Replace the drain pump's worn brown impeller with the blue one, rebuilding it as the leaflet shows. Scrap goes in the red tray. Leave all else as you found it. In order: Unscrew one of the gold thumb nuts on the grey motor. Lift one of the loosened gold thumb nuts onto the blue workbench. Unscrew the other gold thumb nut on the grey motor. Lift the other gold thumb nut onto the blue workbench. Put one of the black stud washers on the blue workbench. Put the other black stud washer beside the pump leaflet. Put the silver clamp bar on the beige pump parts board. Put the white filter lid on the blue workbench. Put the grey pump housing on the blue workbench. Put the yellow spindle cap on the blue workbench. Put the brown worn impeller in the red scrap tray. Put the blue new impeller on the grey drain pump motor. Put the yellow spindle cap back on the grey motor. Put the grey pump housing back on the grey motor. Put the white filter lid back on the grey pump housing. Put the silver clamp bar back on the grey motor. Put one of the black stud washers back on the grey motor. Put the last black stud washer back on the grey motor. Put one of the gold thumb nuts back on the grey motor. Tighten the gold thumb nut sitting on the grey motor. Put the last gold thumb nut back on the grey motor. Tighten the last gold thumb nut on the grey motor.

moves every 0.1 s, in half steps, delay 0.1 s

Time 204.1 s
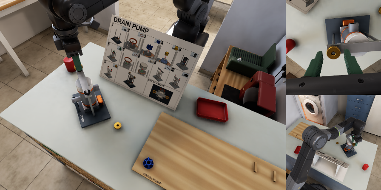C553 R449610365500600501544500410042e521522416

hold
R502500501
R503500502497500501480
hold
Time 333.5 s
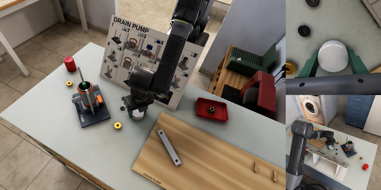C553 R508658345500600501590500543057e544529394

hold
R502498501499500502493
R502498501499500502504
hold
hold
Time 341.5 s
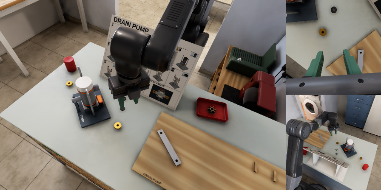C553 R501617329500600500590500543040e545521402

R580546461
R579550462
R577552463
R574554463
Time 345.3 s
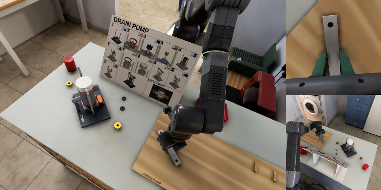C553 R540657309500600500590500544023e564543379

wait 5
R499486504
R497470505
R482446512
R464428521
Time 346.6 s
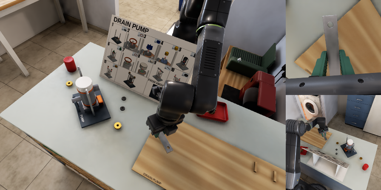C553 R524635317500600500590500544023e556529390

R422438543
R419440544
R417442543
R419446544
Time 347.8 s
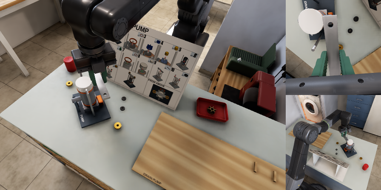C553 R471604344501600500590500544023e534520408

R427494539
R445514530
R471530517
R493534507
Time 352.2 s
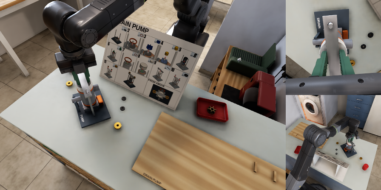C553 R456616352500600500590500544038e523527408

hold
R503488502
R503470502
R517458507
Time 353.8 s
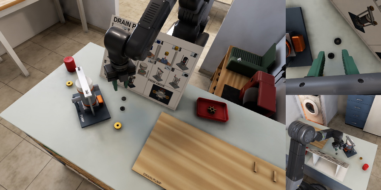C553 R490642365500600500590500544034e536519409

R509556504
R505530503
R502510504
R501500503
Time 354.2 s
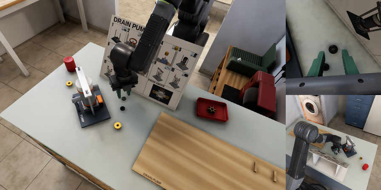C553 R492653365500600500590500544034e535522405

hold
hold
hold
R502512501
R500524500
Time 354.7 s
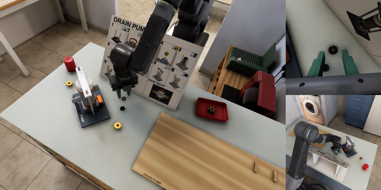C553 R492653366500600500590500544034e534522405

R500526500
R502518501
R502510501
R502506501
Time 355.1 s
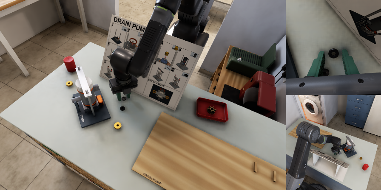C553 R491658365500600500590500544034e533525403

hold
hold
R501498503498500499482
hold
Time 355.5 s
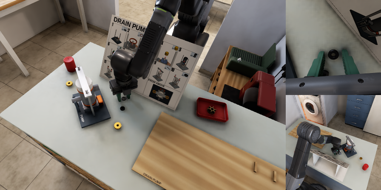C553 R491659365500600500590500544034e533526402

hold
R502498501
hold
hold
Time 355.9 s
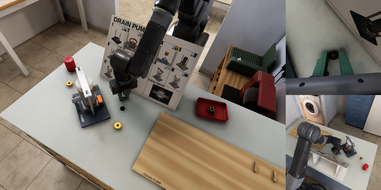C553 R491659365500600499590500544021e532526403

hold
R502498501500500500493
R502498501500500500504
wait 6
R502488501
R499472502
R487450501
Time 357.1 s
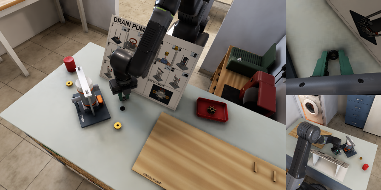C553 R492657365500600500590500544021e533524404

R474430502
R463420501
R453418502
R446420501
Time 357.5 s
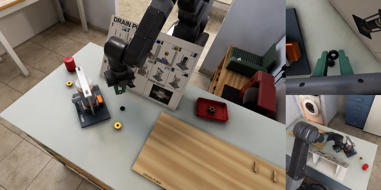C553 R485642365500600499590500544021e533518411

R446420501
R444422500
R443422502
R440424502
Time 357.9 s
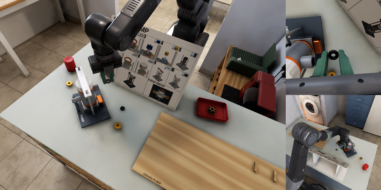C553 R474627365501600499590500544021e532516416

R438426501
R437430500
R436434502
R441454501
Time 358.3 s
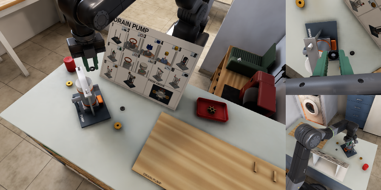C553 R460611365501600500590500544021e528517418

R452478503
R473508501
R493526500
R504522501
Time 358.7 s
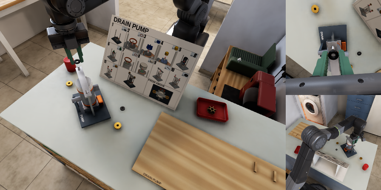C553 R449607366501600500590499544021e521521417

hold
hold
R502498501
hold
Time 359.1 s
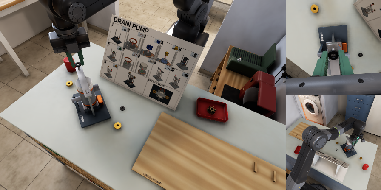C553 R449609366501600500590500544021e521521417

R502502501
R503504499501502503500
R503506499
R504506501
R503508502
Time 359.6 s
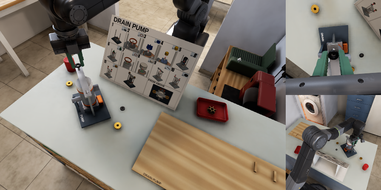C553 R449610365499600500590501543021e521522416

R502508501
R502508501
R502506501
R502506501
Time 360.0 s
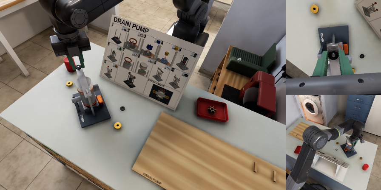C553 R449612365499600500590501543021e521522416

R503508502
R503508502
R502506501
R502504501
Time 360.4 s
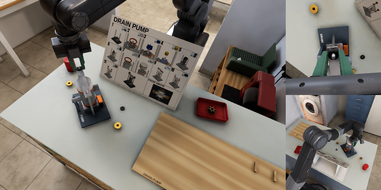C553 R449614366499600500590501543021e521522416

hold
hold
R503498499500500500515
R503498499500500500513
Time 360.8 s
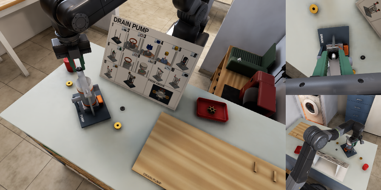C553 R449615366499600500590501543021e521523416

hold
hold
hold
hold
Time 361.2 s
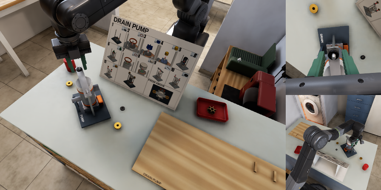C553 R449615365500600500590500543034e521523416

R503490502
R503476502
R517462497
R540456488
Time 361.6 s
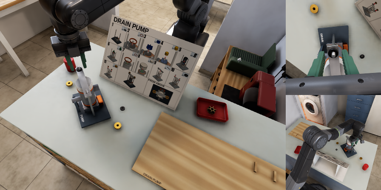C553 R450611365500600500590500543034e521522416

R565474479
R583510475
R587542472
R584558473
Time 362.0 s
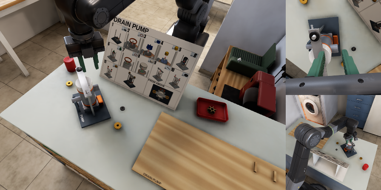C553 R464610360499600500590501543034e529517417

R577568476
R571574478
R565580479
R559586482
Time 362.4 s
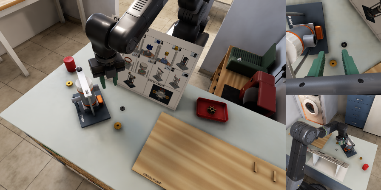C553 R480626355499600500590501543034e535517412

R548592487
R537594489
R525582493
R514562497
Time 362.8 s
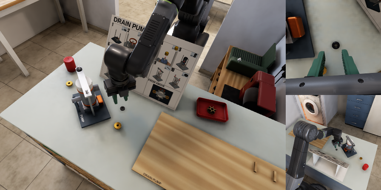C553 R490646352500600500590500543034e536523403

R506536502
R503514502
hold
hold
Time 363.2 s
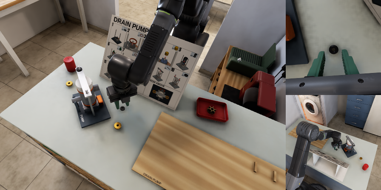C553 R491653351499600500590501543034e535528399

R501512503
R501524503500498500500
R501526503
R502518501
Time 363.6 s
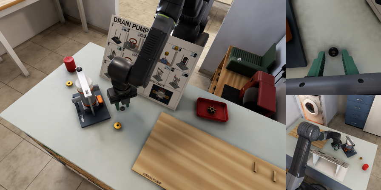C553 R491657351500600500590500543034e534529398

R503512502
hold
R501500503
R499498502500500500482
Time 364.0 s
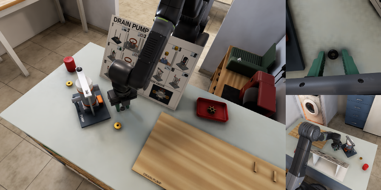C553 R491659352500600500590500544034e534531397

hold
R502498501
hold
hold
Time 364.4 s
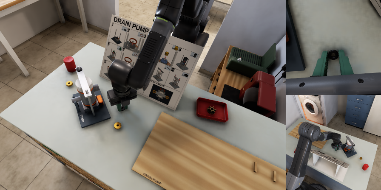C553 R491659352500600500590500544021e534531397

hold
R502488501500500500494
R500472500
R497442501
R492416497
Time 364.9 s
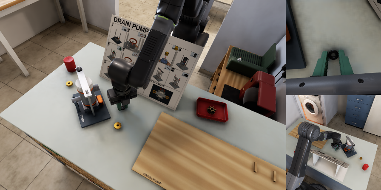C553 R491655351500600500590500544021e535528399

R483400493
R474398489
R464400485
R459402482
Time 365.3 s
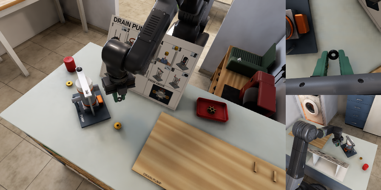C553 R487636350500600500590500544021e537521405

R453406480
R448410476
R440416474
R437424471
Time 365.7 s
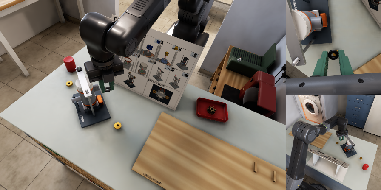C553 R475613344500600500590500544021e533521407

R439452472
R447482478
R470512487
R492528497
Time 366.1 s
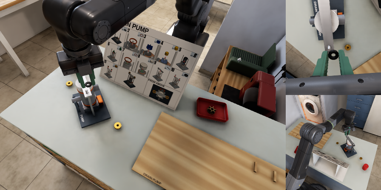C553 R463605339500600500590500544021e527529403

R502522501
hold
hold
hold
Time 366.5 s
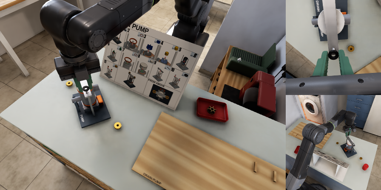C553 R462609338500600500590500544021e527530402

R502500501
R502502501498502499500
R503504502
R503506502
R502508501
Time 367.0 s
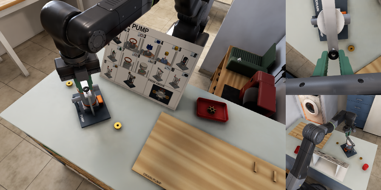C553 R463610338500600499590500543021e526530403

R502508501
R502508501
R502508501
R502508501
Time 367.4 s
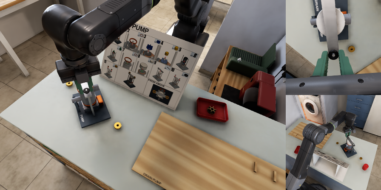C553 R462612338500600500590500543021e526530402

R503508502
R503508502
R502506501
R502504501
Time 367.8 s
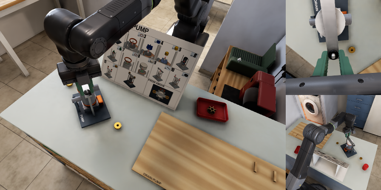C553 R463614338500600500590500543021e526530402

R502502501
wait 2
R502500501500500500515
R502500501500500500513
hold
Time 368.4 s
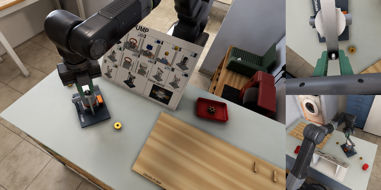C553 R463615338500600500590500543027e526531402

hold
hold
hold
R501488503
R501474503
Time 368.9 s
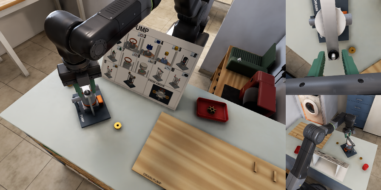C553 R463615338500600500590500543034e526531402

R495458511
R483446525
R465450544
R448470561
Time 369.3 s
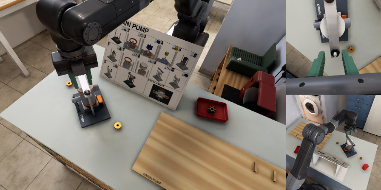C553 R458604343500600499590500543034e525528406

R438494572500500500508
R437512573
R440526573
R442536570
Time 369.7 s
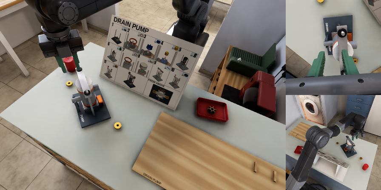C553 R444606359500600499590500543042e518527412

R446546565
R449556560
R454564556
R460572550
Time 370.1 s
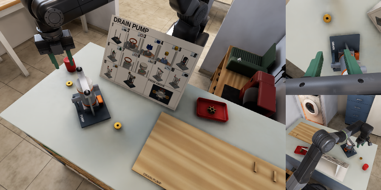C553 R434616371501600499590500543042e511530416

R466578542
R473584535
R482588526
R486588520
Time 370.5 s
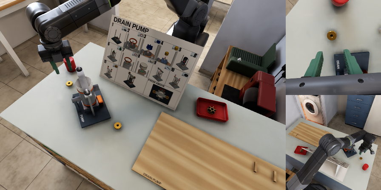C553 R426635379501600499590500543042e503537417

R492576512
R498556506
R502532501
R503512502
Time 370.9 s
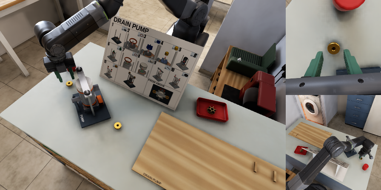C553 R424651381501600500590500543042e498546415

hold
hold
hold
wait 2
R501496498
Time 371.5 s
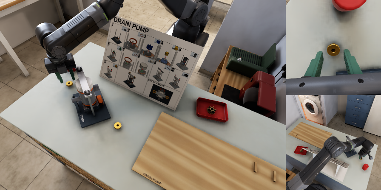C553 R424651382500600499590500543042e498546415

hold
R503498499
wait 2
R503512502
R505526503502500501500
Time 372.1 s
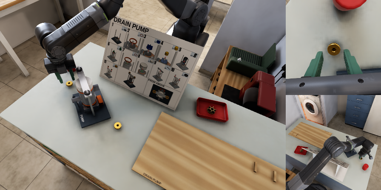C553 R424651381500600499590500543042e498546415

R503530502
R504524501
R503516499
R503506499
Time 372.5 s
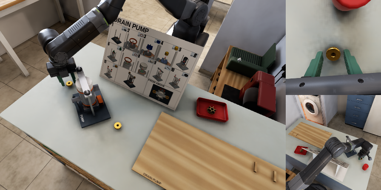C553 R425657382500600500590500543042e496549414

hold
R503498502500500500480
hold
hold
hold
